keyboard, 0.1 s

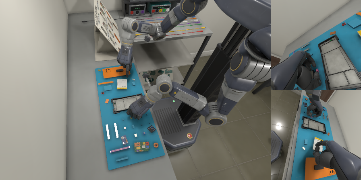R -10 645 620, 5 98 18, -27 19 -95, 0, tips 33 78 94, 29 110 121, 5 40 64, -10 37 59, -22 38 55. L 43 704 344, 0 100 0, 88 0 47, 7, tips 17 -31 106, 18 -63 108, 7 -43 74, -10 -41 66, -21 -39 59. Base. Camera 1518, 4 82 57, 100 -5 0

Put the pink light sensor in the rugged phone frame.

L> f3
